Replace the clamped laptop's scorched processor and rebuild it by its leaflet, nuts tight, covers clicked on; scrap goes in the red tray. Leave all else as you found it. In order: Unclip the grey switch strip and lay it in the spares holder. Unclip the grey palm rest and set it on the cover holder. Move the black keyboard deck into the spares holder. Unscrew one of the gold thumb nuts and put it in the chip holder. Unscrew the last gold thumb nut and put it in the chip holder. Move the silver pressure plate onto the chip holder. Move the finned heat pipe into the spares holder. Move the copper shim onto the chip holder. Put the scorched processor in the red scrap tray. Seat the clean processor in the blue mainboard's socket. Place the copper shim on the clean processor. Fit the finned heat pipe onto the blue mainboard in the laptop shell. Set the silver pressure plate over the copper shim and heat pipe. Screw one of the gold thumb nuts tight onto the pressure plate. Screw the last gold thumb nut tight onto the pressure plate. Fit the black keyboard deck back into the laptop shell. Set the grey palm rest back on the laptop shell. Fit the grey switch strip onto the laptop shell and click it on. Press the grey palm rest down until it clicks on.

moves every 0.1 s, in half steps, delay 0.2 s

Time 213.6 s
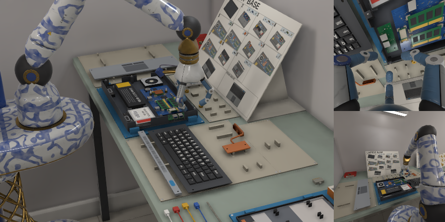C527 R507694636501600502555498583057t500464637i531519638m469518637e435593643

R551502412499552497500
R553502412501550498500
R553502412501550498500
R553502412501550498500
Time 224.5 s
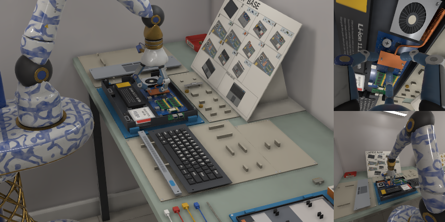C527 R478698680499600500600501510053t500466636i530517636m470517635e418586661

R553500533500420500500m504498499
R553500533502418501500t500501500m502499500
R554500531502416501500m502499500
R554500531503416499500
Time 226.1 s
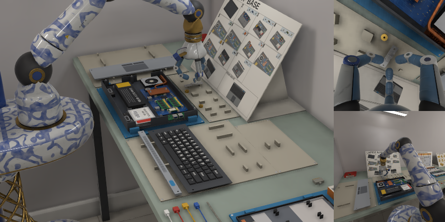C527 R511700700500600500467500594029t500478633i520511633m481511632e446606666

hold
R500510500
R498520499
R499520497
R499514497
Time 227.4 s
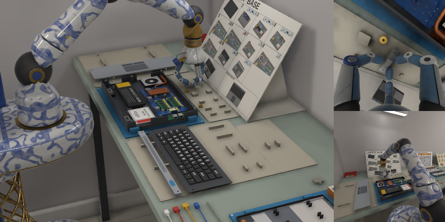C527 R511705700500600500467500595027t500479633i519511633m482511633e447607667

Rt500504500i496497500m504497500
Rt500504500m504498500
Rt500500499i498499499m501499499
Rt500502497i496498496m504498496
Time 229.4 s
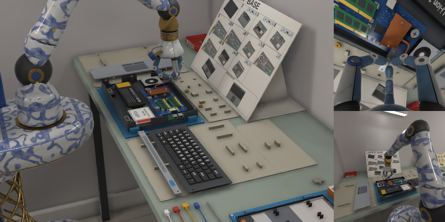C527 R489694686501600501468500595014t500484632i512507633m487507633e429590657

R477518484m506496496
R492514494
hold
hold
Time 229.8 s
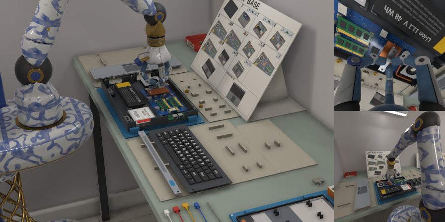C527 R480696680500600501468500595014t500484633i512507633m487507633e421586653

hold
hold
R497508501500498500500
R497514501
R498514499
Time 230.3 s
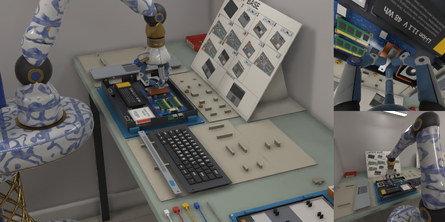C527 R480697680500600500468500595014t500484633i512507633m487507633e422586653

R500512500
R500512500
R498510499
R498504499
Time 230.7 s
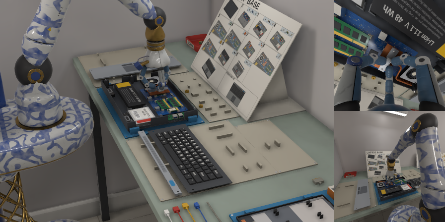C527 R480700680500600500467500594014t500484633i512507632m487507633e423587654

hold
hold
hold
hold
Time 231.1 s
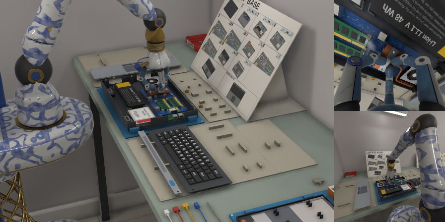C527 R480700680500600500467500594014t500484632i512507632m487508633e423587654

Rt500502500i498498499m503498498
Rt500499500i499500500m501500500
Ri501501500m499500500
Rt500498500i502501500m498501500
R500502500t500497500i503501500m498501500
Rt500497500i503502500m497502500
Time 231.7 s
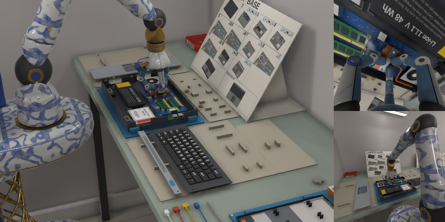C527 R480701680500600500467500594014t500484632i512507632m486508633e424587654

Rt500497500i503502500m497502500
Rm496502500
hold
Rm499501500
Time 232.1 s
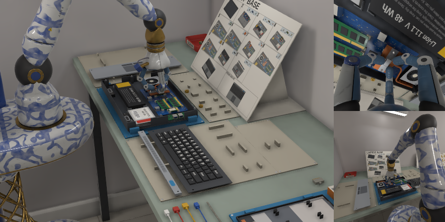C527 R480701680500600500467500594021t500480632i515509632m484509633e424587654

Ri502501500
hold
R500496500
R500490500
R500486500
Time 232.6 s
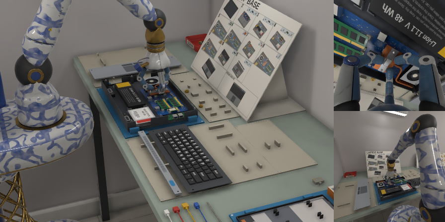C527 R480701680500600500467500594026t500479632i518511633m482511633e424587654

R500486500
R500490500
R500494500
hold
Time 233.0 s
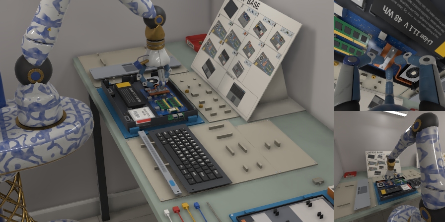C527 R480698680500600500467500594026t500479632i518511633m482511633e422586654

hold
hold
R506484501500504500500t500501500i498499499m502499499
R516470504500508500500t500505498i493496496m507496496
R535478511500520500500t500502500i498498499m502498499
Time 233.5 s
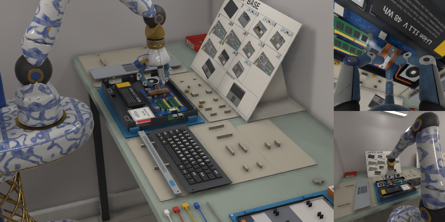C527 R480698680500600500467500594026t500479632i518511633m482511633e422586654

R552494517500530500500t500505497i493496496m507496496
R561502522500536500500t500499501i503501502m498501502
R561502522500536500500
R562500520498536499500t500497502
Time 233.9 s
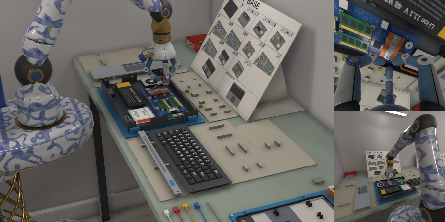C527 R487694682500600500480500598016t500483631i513508630m486508630e425588655

R560504519498536499500
R552522517501532498500
R540538513501524498500
R521540506501514498500
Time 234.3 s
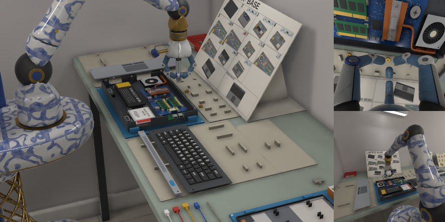C527 R500694687499600499508501600021t500481632i516509632m484509632e435595660

R506534501
R500518500
hold
R498500499
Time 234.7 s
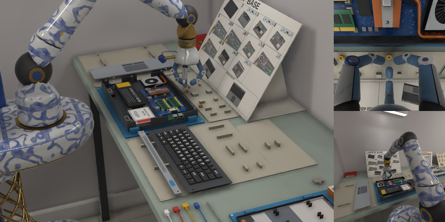C527 R506702689500600500520500598022t500481632i517509632m484509632e441600663

hold
hold
hold
R500510500
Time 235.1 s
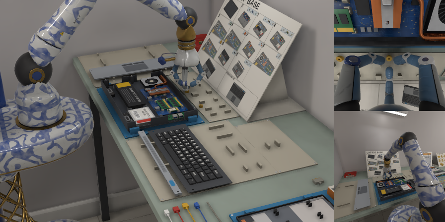C527 R506702689500600500519500598022t500481632i517509632m484509632e441600663

R498518499
R498520499
R499516497e503506508
hold
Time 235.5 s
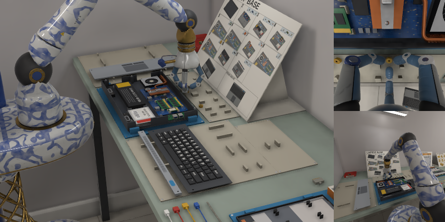C527 R505705689500600500519500598022t500481632i517509632m484509632e441601663

R499502502
hold
hold
Rt500503500i498499500m502499500
Rt500505500i496498500m504498500
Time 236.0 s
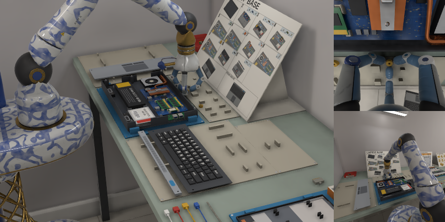C527 R505707689500600500519500598022t500481632i517509632m484509632e442602664

Rt500505500
Rt500504500i496498500m504498500
Rt500504500i496498500m504498500
Rt500504500i496498500m504497500
Rt500500499i499500499m501499499
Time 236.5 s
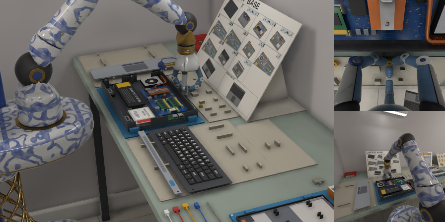C527 R505707689500600500519500598013t500486633i513507632m488507632e442602664

Rt500502498i497498497m503498497
Rt500503497i496497496m504497496
Ri496497497m505497497
hold
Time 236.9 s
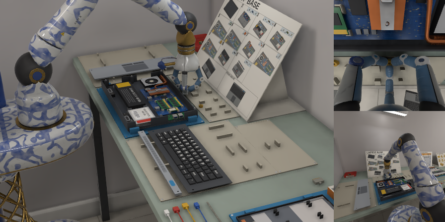C527 R505707689500600500519500598010t500487632i511507632m489507632e442602664

Ri496498498
Rt500503499i497498499m503498498
R500498500
R500482500
R500464500500498500500i497498498m503497498
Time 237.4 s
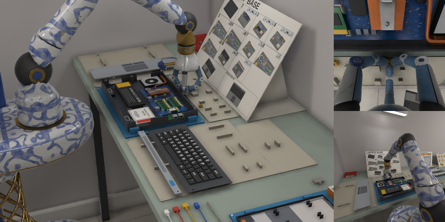C527 R505707689500600500519500598009t500487632i511506632m489507632e442602664

R495446497500490500500
R487438494500476500500
R472454488500452500500
R461480485499430502500t500503498i496498497m504497497
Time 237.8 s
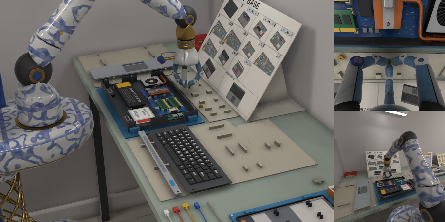C527 R505700688500600500516500599009t500488633i511506632m489506632e439599663

R454496484499422502500i496497497
R453498483500420500500t500504497i495497496m505497496
R453498483500418500500
R453498483499418502500
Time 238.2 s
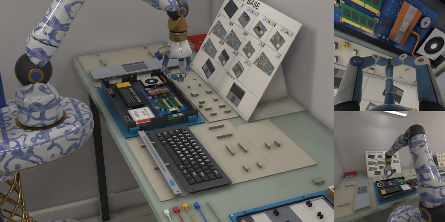C527 R499694686500600500478500598009t500488633i511506632m489506632e433593657

R454498484499420502500i495497497m505497497
R453498483502420501500
R453498483502420501500
R453498483499420502500
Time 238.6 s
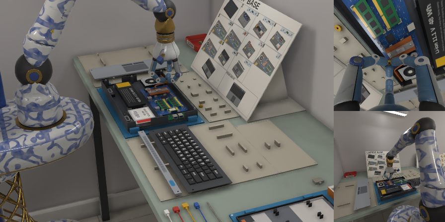C527 R487694682500600500421501562009t500488633i511506632m489506632e426588652

R458500486499428502500
R466500487500440500500
R478506491500458500500
R487510496500476500500
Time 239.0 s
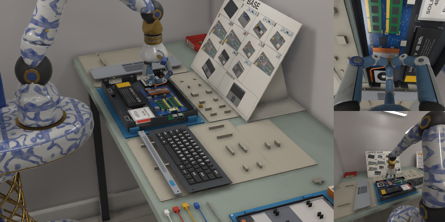C527 R477694678500600500400500509009t500488632i511506632m489506632e419584647

Rt500503498i496497497m504497497
R498502499i497498498m503498498
hold
Rt500502498
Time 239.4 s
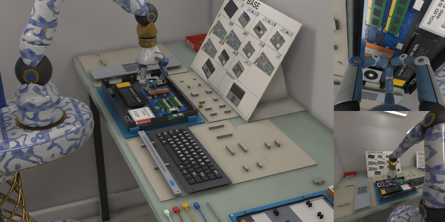C527 R474695677501600500401501487009t500488633i511506632m489506632e417584646

hold
hold
R501508498t500504497i494496496m506496496
R503516499t500507496i492494494m509495494
